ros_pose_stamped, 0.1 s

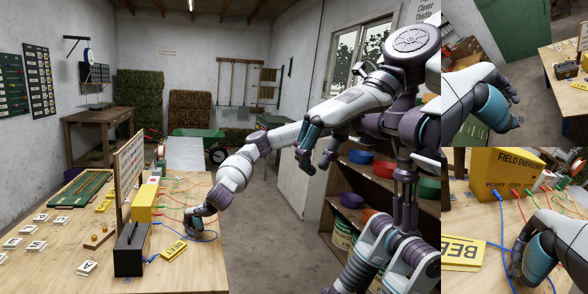R 726 -155 -2, 9 6 -99, 55 -84 0, 0, tips 25 48 133, 28 64 135, 9 54 84. L 475 291 489, 5 -18 -98, -96 -26 0, 23, tips 21 -36 153, 30 -80 155, 6 -80 154. Base. Camera 728 751 643, -11 -96 -26, -99 10 6
right_pose: {position: {x: 0.7262, y: -0.1545, z: -0.0017}, orientation: {x: -0.957, y: -0.286, z: -0.050, w: 0.015}}
right_gripper: {position: 0.0000}
right_thumb: {thumb_x: 0.0246, thumb_y: 0.0475, thumb_z: 0.1329}
right_index: {index_x: 0.0280, index_y: 0.0639, index_z: 0.1349}
right_middle: {middle_x: 0.0089, middle_y: 0.0537, middle_z: 0.0838}
left_pose: {position: {x: 0.4750, y: 0.2905, z: 0.4886}, orientation: {x: 0.791, y: -0.605, z: 0.074, w: 0.057}}
left_gripper: {position: 0.0235}
left_thumb: {thumb_x: 0.0215, thumb_y: -0.0361, thumb_z: 0.1532}
left_index: {index_x: 0.0297, index_y: -0.0799, index_z: 0.1547}
left_middle: {middle_x: 0.0060, middle_y: -0.0801, middle_z: 0.1542}
base: {forward: 0.0000, left: 0.0000, turn_left: 0.000}

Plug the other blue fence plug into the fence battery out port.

right_pose: {position: {x: 0.7262, y: -0.1545, z: 0.0003}, orientation: {x: -0.957, y: -0.286, z: -0.050, w: 0.015}}
right_thumb: {thumb_x: 0.0251, thumb_y: 0.0576, thumb_z: 0.1283}
right_index: {index_x: 0.0297, index_y: 0.0543, index_z: 0.1295}
right_middle: {middle_x: 0.0089, middle_y: 0.0536, middle_z: 0.0798}
left_pose: {position: {x: 0.4752, y: 0.2906, z: 0.4882}, orientation: {x: 0.791, y: -0.605, z: 0.074, w: 0.057}}
left_gripper: {position: 0.0238}
left_thumb: {thumb_x: 0.0215, thumb_y: -0.0356, thumb_z: 0.1532}
left_index: {index_x: 0.0296, index_y: -0.0795, index_z: 0.1546}
left_middle: {middle_x: 0.0060, middle_y: -0.0803, middle_z: 0.1542}
